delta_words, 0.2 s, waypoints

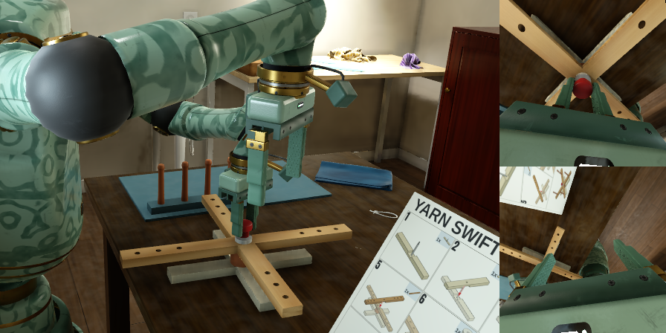R 50 267 692, 0 100 -1, -45 -1 -89, 110. L 15 488 1002, 0 100 0, -63 0 -78, 32. Base. Camera 585, 2 34 94, 100 -5 0

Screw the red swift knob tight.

R right 0 L down 1 away 1 ccw 24 open 12 B500500500
